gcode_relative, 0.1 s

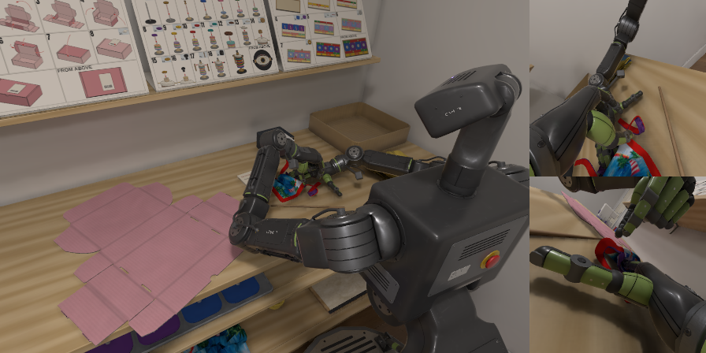R 549 -13 715, 9 46 -88, 16 87 47, 96, tips 122 2 32, 24 129 112, 5 140 114, -15 129 111, -33 116 94. L 488 5 824, 6 -26 -96, 8 96 -25, 21, tips 20 -15 125, 21 -64 125, 5 -38 67, -10 -38 58, -21 -38 55. Base. Camera -291 546 1466, 75 -34 -57, -40 -91 2

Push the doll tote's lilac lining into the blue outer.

T2 G91 G1 X12.7 Y6.2 Z6.3 A0.9 B0.7 C1.7 S21.1
